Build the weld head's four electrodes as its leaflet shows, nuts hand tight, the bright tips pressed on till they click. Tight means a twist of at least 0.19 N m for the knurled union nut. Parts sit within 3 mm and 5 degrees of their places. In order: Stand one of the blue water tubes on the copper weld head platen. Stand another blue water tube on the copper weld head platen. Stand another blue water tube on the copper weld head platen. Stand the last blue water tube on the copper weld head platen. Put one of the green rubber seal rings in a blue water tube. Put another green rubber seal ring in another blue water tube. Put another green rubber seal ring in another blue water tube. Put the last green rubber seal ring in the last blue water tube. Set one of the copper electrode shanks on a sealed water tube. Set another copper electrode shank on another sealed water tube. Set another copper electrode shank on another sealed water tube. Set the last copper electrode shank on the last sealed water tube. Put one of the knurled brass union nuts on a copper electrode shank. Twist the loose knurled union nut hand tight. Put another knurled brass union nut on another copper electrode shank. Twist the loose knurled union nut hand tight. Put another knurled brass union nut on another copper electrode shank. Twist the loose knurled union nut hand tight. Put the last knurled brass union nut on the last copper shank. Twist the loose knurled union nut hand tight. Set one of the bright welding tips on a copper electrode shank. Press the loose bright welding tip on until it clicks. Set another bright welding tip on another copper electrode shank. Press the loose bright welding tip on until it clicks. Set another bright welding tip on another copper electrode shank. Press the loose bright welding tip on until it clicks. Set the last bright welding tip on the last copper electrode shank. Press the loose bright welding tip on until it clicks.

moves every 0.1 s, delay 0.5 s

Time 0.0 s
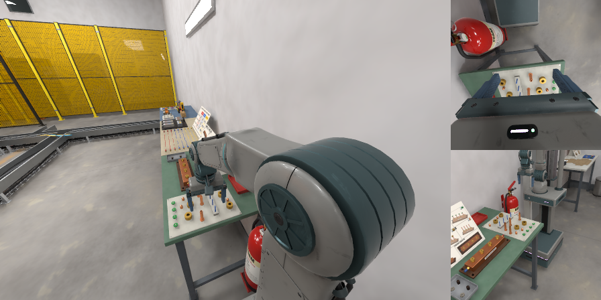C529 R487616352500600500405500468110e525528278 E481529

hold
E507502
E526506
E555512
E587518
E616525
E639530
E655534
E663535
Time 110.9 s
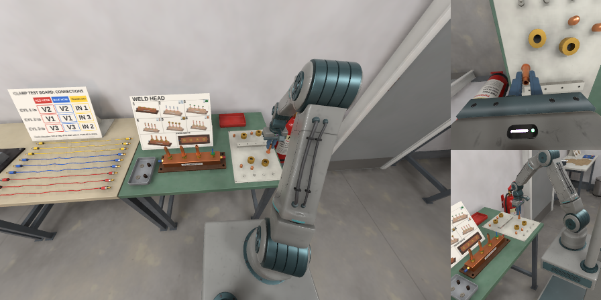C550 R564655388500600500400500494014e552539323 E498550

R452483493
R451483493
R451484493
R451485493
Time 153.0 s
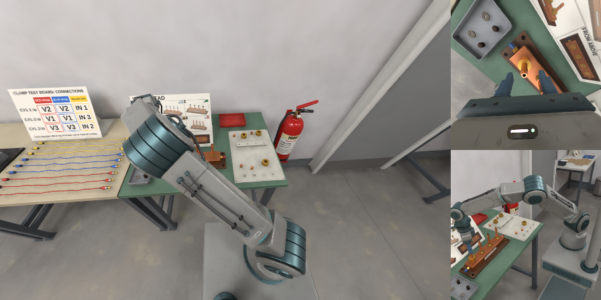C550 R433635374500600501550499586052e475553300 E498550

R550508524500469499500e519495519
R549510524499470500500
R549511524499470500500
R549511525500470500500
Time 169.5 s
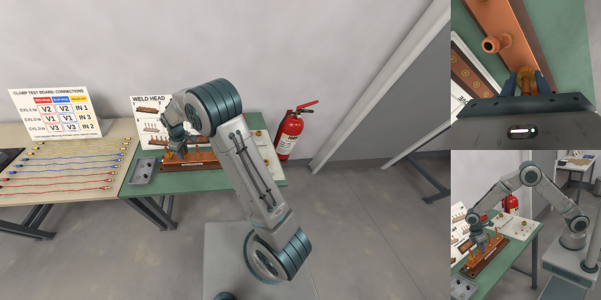C550 R451655374500600500450500414037e496547317 E498550

R501500501500557500500e483504487
R501500501500556500500
R501500500501556500500
R501500500501557500500
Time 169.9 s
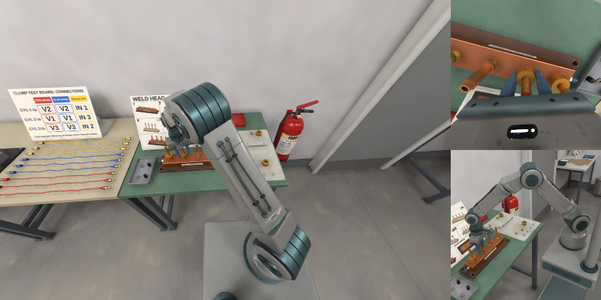C550 R451655374500600501405500469037e492547314 E498550

R501500501501557500500
R501500501501553500500
R501500501501533500500
R501500501501512500500
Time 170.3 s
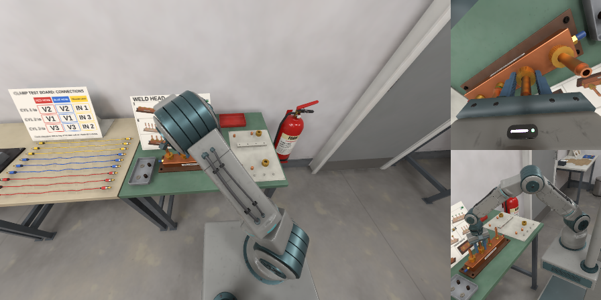C550 R451655374500600501419500559037e484550308 E498550

hold
hold
R501500501501477500510
R501500501500453500508
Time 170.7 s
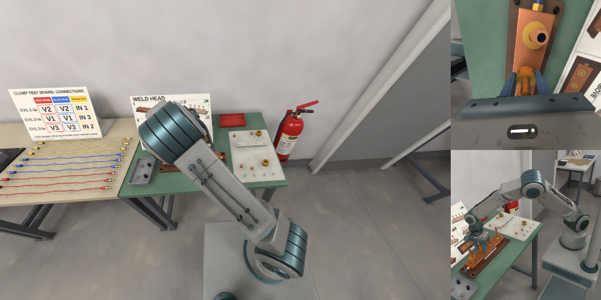C550 R451655374500600500476500597037e479552304 E498550

R501500500500443500500
R500500500500443500500
R499500499500443500500e512496509
R500500500500443500500
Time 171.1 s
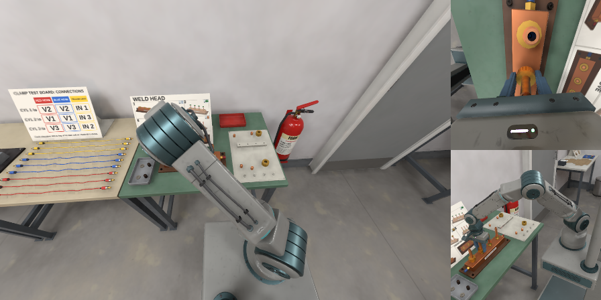C550 R451655374500600500475500597038e479552304 E498550

R500499499500444500500
R500499500500444500500
R500500500500443499500
R500500500500443499500
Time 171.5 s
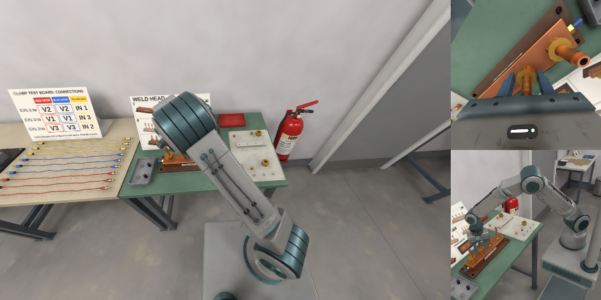C550 R451655375500600501412500547045e485549309 E498550

R500500500499444500500
R500500500499444500500
R500500500500444500500
R500499500500443500500e511500508
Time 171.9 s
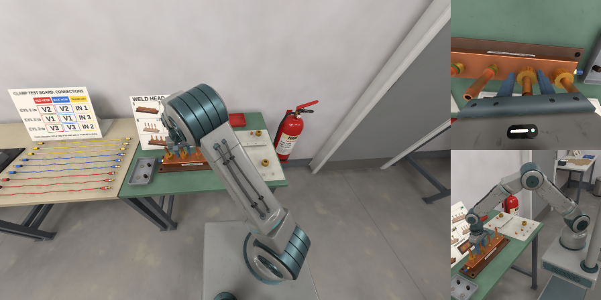C550 R451655375500600501406500466045e491548313 E498550

R500499500500443500500
R500500500500444500500
R501500500500444499500
R500500500500443499500
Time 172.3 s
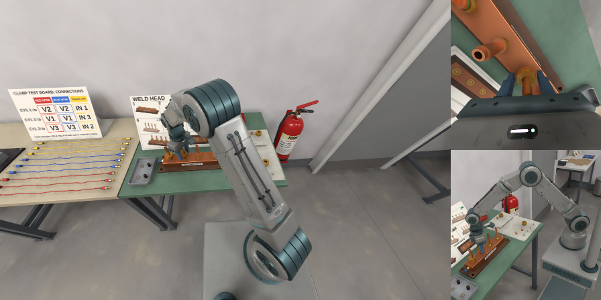C550 R451655375500600501472501404045e498547319 E498550

R499500500500443500500
R500501500500444500500
R501500499500444500500
R500500499500444500500
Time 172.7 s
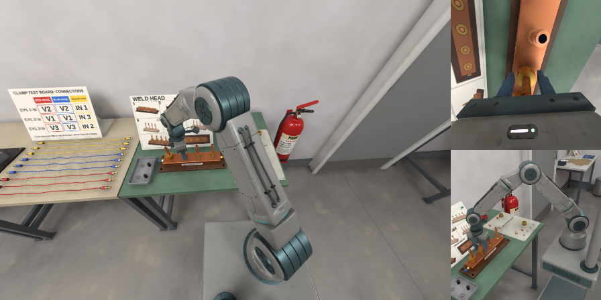C550 R451655375500600501543501410045e502547322 E498550

R500500500500444500500
R500500500500447500500
R500500500500464500500
R500500500500486500460
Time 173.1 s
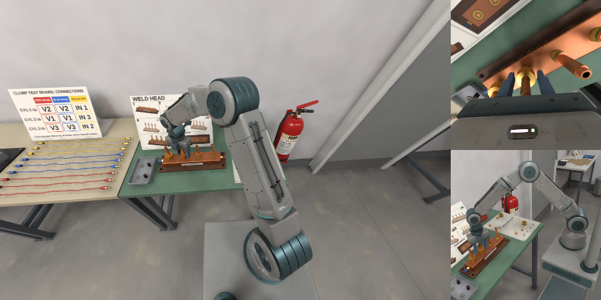C550 R451655374500600501598500482045e509549329 E498550

R500500500499517500460
R501500500499543500463e487494489
R501500500500555500500
R501500500501557500500
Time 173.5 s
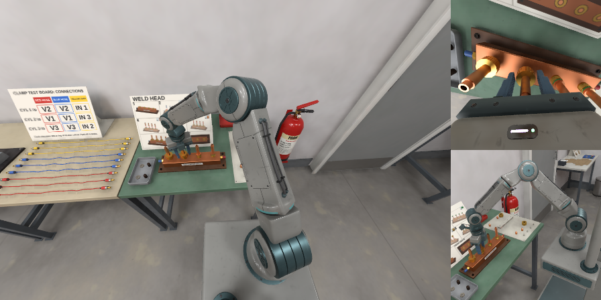C550 R451655374500600501588500548045e514551333 E498550

R501500500500557500500
R501500500500557500500
R501500500500557500500
R501500500501557500500
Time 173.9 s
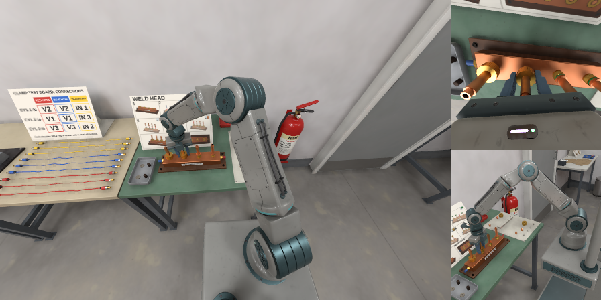C550 R451655375500600501600500505037e510550330 E498550

R501500500501556500500
R501500500501556500500
R501500500501557500500
R501500500501557500500
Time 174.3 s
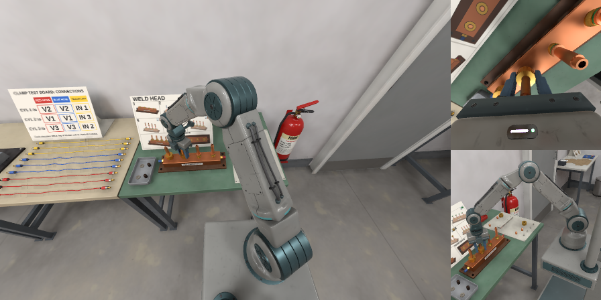C550 R451655375500600500578500437037e506548326 E498550

R501500500501556500500
R501500500500556500500
R501500500500557500500e484501487
R501500501501557500500
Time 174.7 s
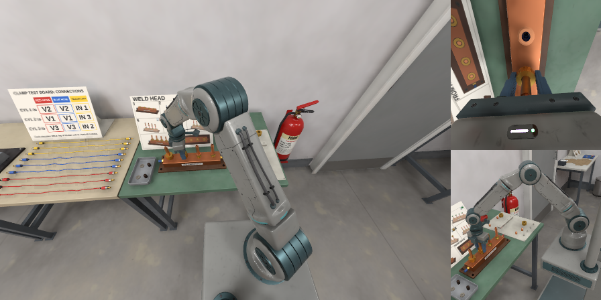C550 R451655374500600500505500400037e501547322 E498550

R501500501501557500500
R501500501500556500500
R501500501500556500500
R501500501501557500500
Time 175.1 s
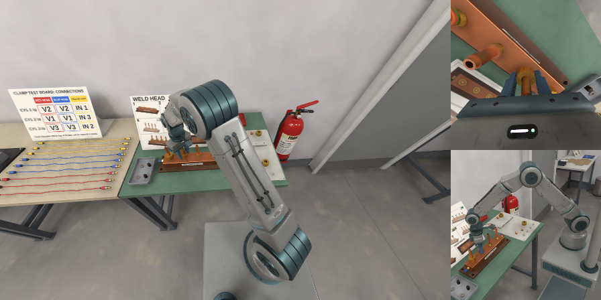C550 R451655374500600500422500437037e494547315 E498550

R501500501501557500500
R501500501501556500500
R501500501501556500500
R501500501501557500500e484508486
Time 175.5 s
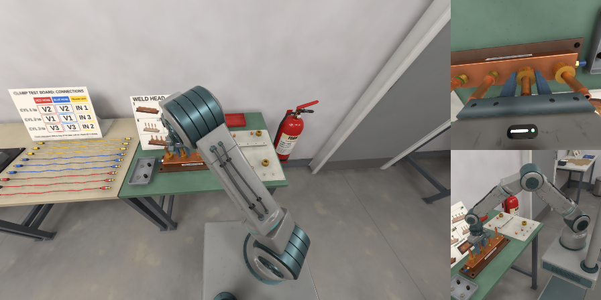C550 R451656374500600500401500516036e488549311 E498550

R501500501501557500500
R501500501501554500500
R501500501501539500500
R501500501501519500510
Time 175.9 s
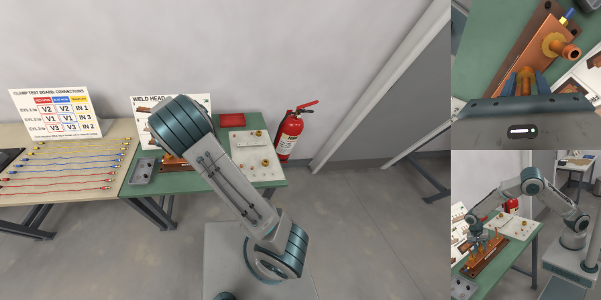C550 R451656374500600500437500578036e483550307 E498550

R502500501501487500500
R501500500501458500500
R500500500500445500500
R500500500500443499500
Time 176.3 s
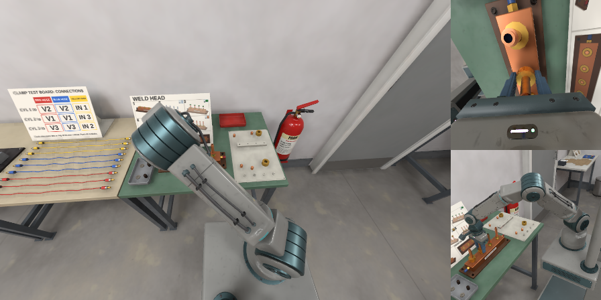C550 R451655374500600500511500599036e477553303 E498550

R500500500500443499500e512494509
R500499499500443500500
R500499500499444500500
R500500500499444500500
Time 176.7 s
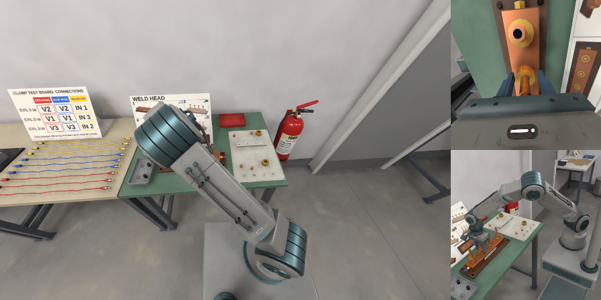C550 R451655375500600501471499596046e480551305 E498550

R500500500500443500500
R500500500500443500500
R501500500500444500500
R500500500500444500500e511498509
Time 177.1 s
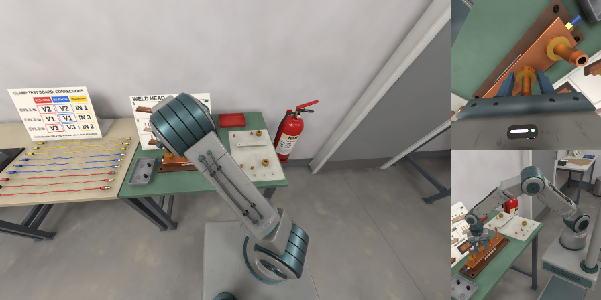C550 R451655375500600501410500543046e486549309 E498550

R500500500500444499500
R500500499500443499500
R500500500499443500500
R500499500499444500500
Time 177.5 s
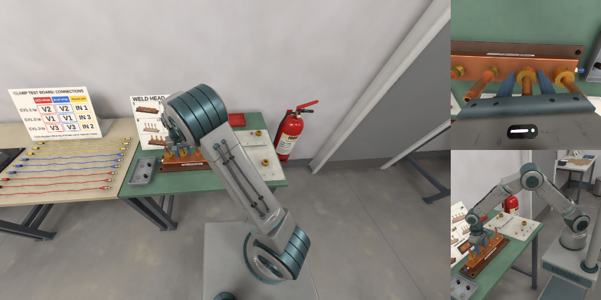C550 R451656375500600501408500461046e492547314 E498550

R500500500500444500500
R500500500500443500500
R500500500500443500500
R500500500500444500500
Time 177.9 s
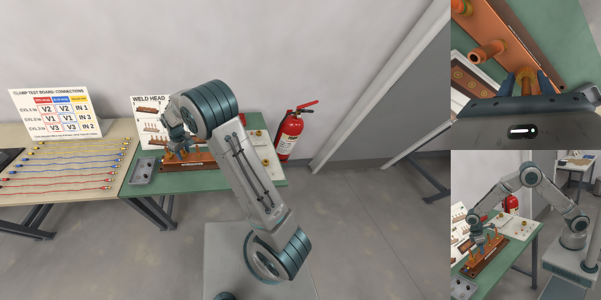C550 R451656374500600501458501409046e496547317 E498550

R500500500500444500500
R500500500500444500500e511503510
R500500500500444500500
R500500499500443500500
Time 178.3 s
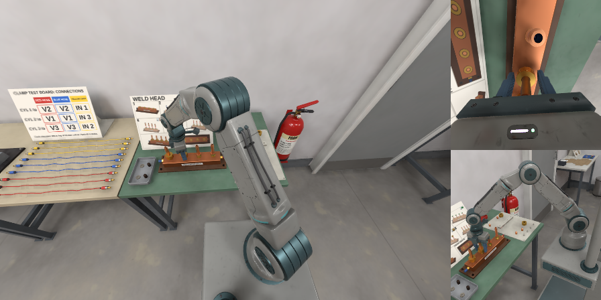C550 R451655375500600501549501413046e503548324 E498550

R501500500500443500500
R501500500500448500500
R500500500500467500500
hold
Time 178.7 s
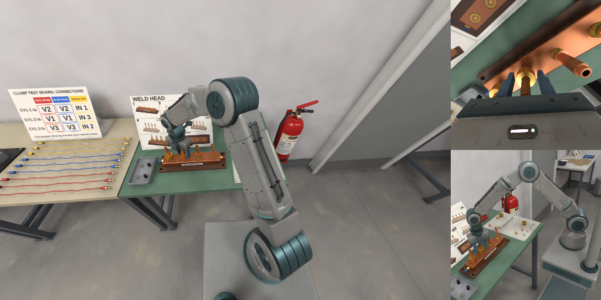C550 R451656375500600501594500467046e507549327 E498550

R499500500500498500500
R500500500
hold
R500499500500504500460
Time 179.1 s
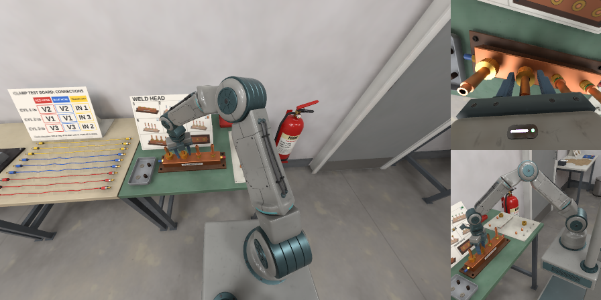C550 R451656374500600501590500543046e513551333 E498550

R500500500500524500460
R500500500500545500460
R501500500500555500490
R501500500500556500490
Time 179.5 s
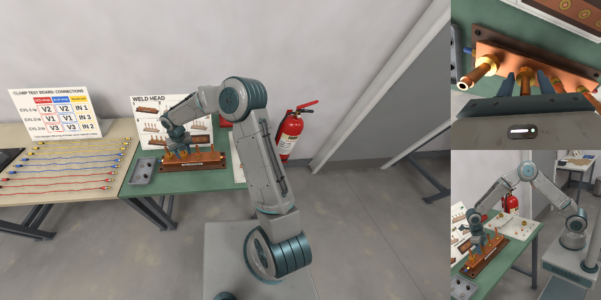C550 R451656375500600501588500547046e514551333 E498550

R501500500500556500490
R501500500501557500500e484495485
R501500500501557500500
R500500500501557500500
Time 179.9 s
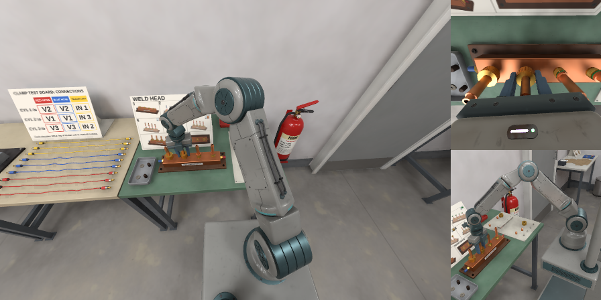C550 R451655375500600501600500505037e511550331 E498550

R500500500501557500500
R501500500501556501500
R501500500501556501500
R501500500501557500500
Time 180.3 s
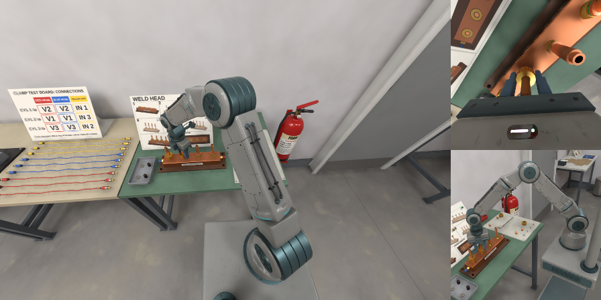C550 R451655375500600501571500429037e506548326 E498550

R501500500500557500500
R501500501500556500500
R501500501500556500500e483502487
R501500501500557500500
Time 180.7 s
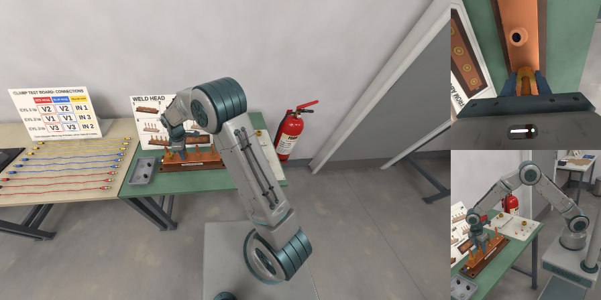C550 R451656374499600500484500401037e499547320 E498550

R501500501501557500500
R501500501501556500500
R501500501500556500500
R501500501500557500500
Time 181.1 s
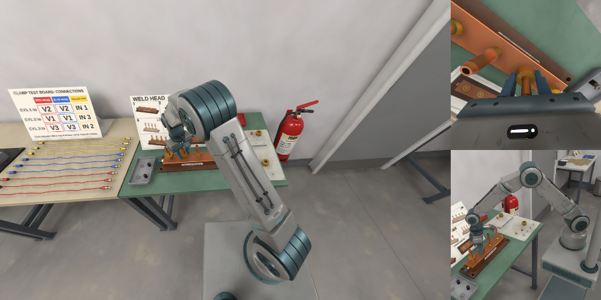C550 R451656374499600500422500437037e495547317 E498550

R501500501501557500500
R501500501501557500500
R501500501501556500500
R502500501501553500500
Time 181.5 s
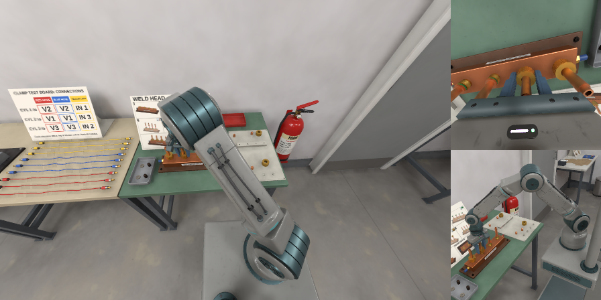C550 R451656374500600501403500526037e487549310 E498550

R502500501501539500500
R502500501501519500510
R502500501501487500509
R501500500500459500500e508495506
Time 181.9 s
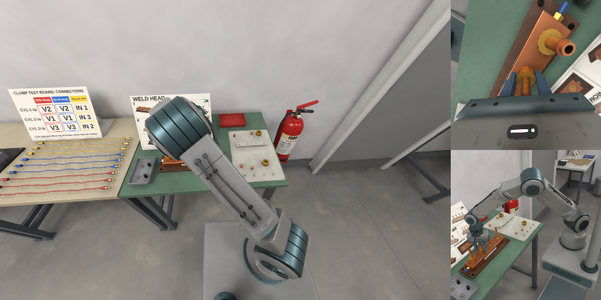C550 R451656374500600500446500584037e482550307 E498550

R500500500500445500500
R499501499500443500500
R500500499500443499500
R500499500500443499500
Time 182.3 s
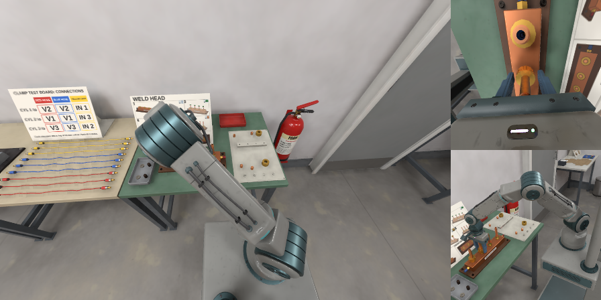C550 R451656375500600501487499599046e478552304 E498550

R500500500500443500500
R500500500499444500500
R500499500500444500500
R500500500500444500500
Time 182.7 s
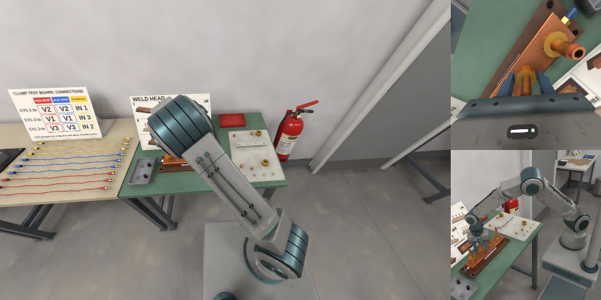C550 R451656374500600501421499561046e483550307 E498550

R500500500500443499500
R500500500500443499500e511500509
R500500500499444500500
R500500500499444500500
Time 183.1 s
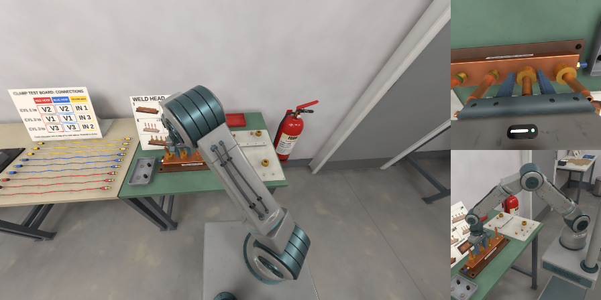C550 R451656375500600501402500481046e489548312 E498550

R501500500500444500500
R500500499500443500500
R500499500500443500500
R500500501500444500500
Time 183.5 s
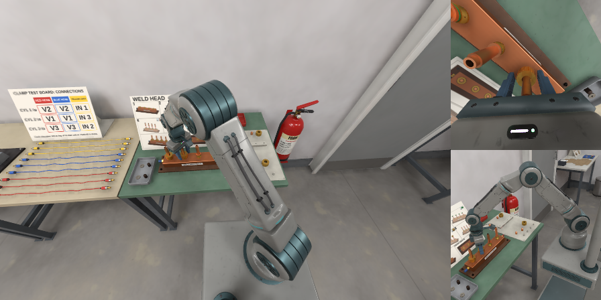C550 R451656375500600501448501414046e495547317 E498550

R500500500500444500500e510502510
R500500499500443500500
R500500499500443500500
R501500500500444500500
